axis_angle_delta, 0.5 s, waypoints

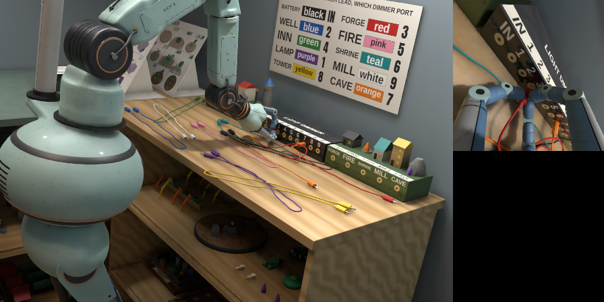R 607 87 35, 87 2 -50, 28 -85 44, 10, tips 0 -15 132, 8 5 131, -13 7 132. Base. Camera -437 -1158 539, 54 77 -34, 84 -54 11

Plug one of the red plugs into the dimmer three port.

position: 0.5 0.1 -0.1; gripper: 0.0; thumb: 0.0 0.6 -0.3; index: -0.4 -0.2 -0.3; middle: 0.7 -0.6 -0.5
base: 0.0 0.0 0.0
